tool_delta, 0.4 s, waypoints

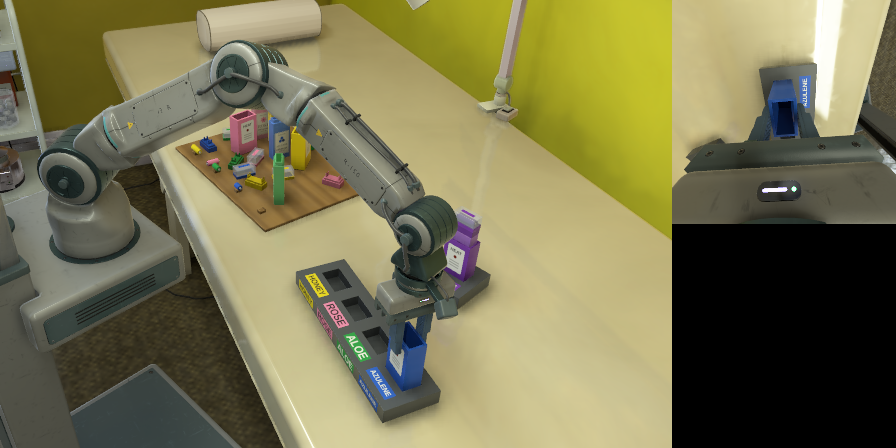R 148 773 755, 0 100 -1, -91 0 -42, 34. Base. Camera 886, 3 59 81, 100 -4 0

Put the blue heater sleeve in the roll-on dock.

R500500512500500500497 B500500500
